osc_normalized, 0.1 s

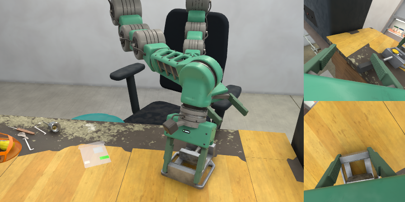R 658 -576 23, 11 -33 -94, -95 -32 0, 72. L 595 -278 48, 93 -19 -30, -19 -98 1, 103. Base. Camera 1013 -986 496, -67 59 -45, 66 75 0

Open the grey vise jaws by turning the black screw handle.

[0.000, 0.000, 0.000, 0.000, 0.000, 0.000, -0.19, 0.102, 0.037, -0.015, 0.000, 0.000, 0.000, -1.00, 0.000, 0.000, 0.000]
